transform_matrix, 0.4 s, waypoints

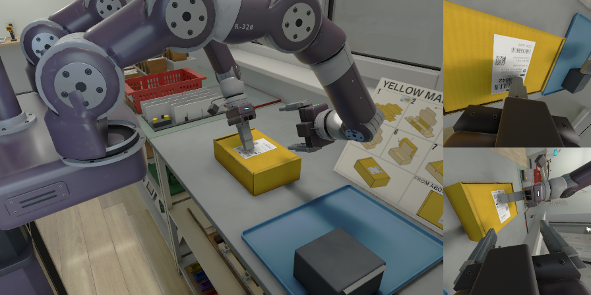R 533 -121 965, 4 92 -39, 3 39 92, 94. L 490 6 873, -4 -47 -88, -9 -88 47, 0. Base. Camera -6 -657 1323, 45 75 -48, 84 -55 -6
right matrix: -0.999 0.028 0.038 0.533 0.046 0.389 0.920 -0.121 0.011 0.921 -0.390 0.965; gripper: 0.094
left matrix: 0.995 -0.092 -0.043 0.490 -0.101 -0.879 -0.465 0.006 0.006 0.467 -0.884 0.873; gripper: 0.000
base: 0.000 0.000 0.000

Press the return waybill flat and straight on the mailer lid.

right matrix: -0.999 0.027 0.038 0.533 0.046 0.388 0.920 -0.121 0.010 0.921 -0.389 0.965
left matrix: 0.995 -0.094 -0.042 0.514 -0.102 -0.879 -0.465 0.003 0.007 0.467 -0.884 0.869
